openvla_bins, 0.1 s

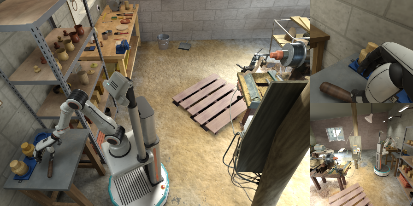R -826 428 1427, -13 90 41, -94 2 -35, 48, tips 21 32 177, 30 101 178, 6 101 178, -17 102 172, -39 105 155. Base. Camera 1387, -5 -69 -72

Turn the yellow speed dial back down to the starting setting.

128 128 128 128 128 128 92 128 127 128 128 130 128 128 128 128 128 128 128 128 128 128 128 128 128
